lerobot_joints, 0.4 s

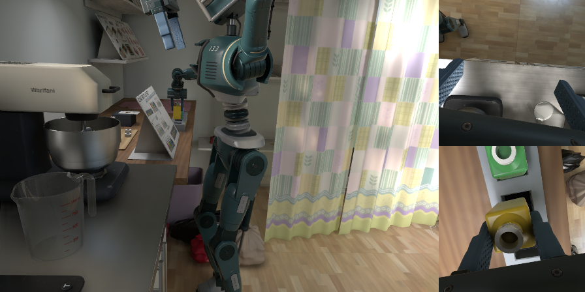R joints 103 138 -113 119 -118 82 92, 112 -590 965, -5 -20 -98, -96 28 -1, 43. L joints -13 141 6 76 -48 107 -30, 363 484 1326, -29 13 -95, 42 91 0, 110. Torso joints 495. Base. Camera 531 1241 1321, -34 -89 -30, -94 34 5
{"right_j1.pos": 103.3, "right_j2.pos": 137.7, "right_j3.pos": -113.3, "right_j4.pos": 119.5, "right_j5.pos": -117.7, "right_j6.pos": 82.3, "right_j7.pos": 92.4, "right_grip.pos": 39, "left_j1.pos": -13.3, "left_j2.pos": 141.2, "left_j3.pos": 5.8, "left_j4.pos": 76.1, "left_j5.pos": -48.3, "left_j6.pos": 107.2, "left_j7.pos": -30.5, "left_grip.pos": 100, "t1.pos": 495.1, "forward.pos": 0.0, "left.pos": 0.0, "turn_left.pos": 0.0}

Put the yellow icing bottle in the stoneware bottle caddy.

{"right_j1.pos": 101.5, "right_j2.pos": 138.3, "right_j3.pos": -112.8, "right_j4.pos": 119.5, "right_j5.pos": -117.0, "right_j6.pos": 81.1, "right_j7.pos": 92.7, "right_grip.pos": 30, "left_j1.pos": -13.3, "left_j2.pos": 141.1, "left_j3.pos": 5.8, "left_j4.pos": 76.2, "left_j5.pos": -48.3, "left_j6.pos": 107.1, "left_j7.pos": -30.4, "left_grip.pos": 100, "t1.pos": 495.6, "forward.pos": 0.0, "left.pos": 0.0, "turn_left.pos": 0.0}
